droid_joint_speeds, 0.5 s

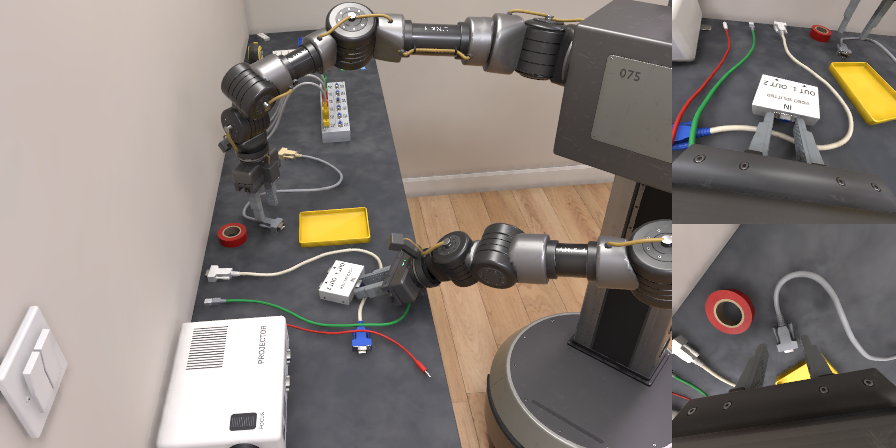R joints 105 52 -128 51 -76 27 -19, 538 -614 54, -2 7 -100, -95 -30 0, 46. L joints 71 -15 -95 60 -21 -13 -100, 561 -314 16, 31 -78 -54, -93 -37 -1, 29. Torso joints 644. Camera 1184 261 824, -55 -57 -61, -68 73 -7

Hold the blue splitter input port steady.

[-0.16, -0.02, 0.02, -0.04, 0.11, -0.01, 0.01, 0.58, 0.00, 0.00, 0.00, 0.00, 0.00, 0.00, 0.00, 1.00, 0.000]
